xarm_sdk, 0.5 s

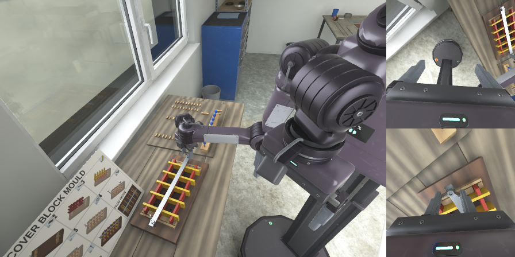R 296 -540 93, 0 0 -100, -18 98 0, 41. L 376 -24 520, 0 0 -100, 0 -100 0, 110. Base. Camera 602 56 854, -38 -64 -66, -84 55 -5
right.set_servo_cartesian([296.1, -540.5, 93.5, 179.9, 0.2, -169.9])
right.set_gripper_position(315)
left.set_servo_cartesian([376.1, -24.0, 520.0, -179.9, 0.1, 0.0])
left.set_gripper_position(850)
base.move(0.0, 0.0, 0.0)

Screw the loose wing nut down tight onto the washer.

right.set_servo_cartesian([295.2, -540.6, 93.3, 179.9, 0.2, -229.4])
right.set_gripper_position(11)
left.set_servo_cartesian([375.6, -24.0, 520.2, -179.9, 0.2, 0.0])
base.move(0.1, 0.1, 0.0)
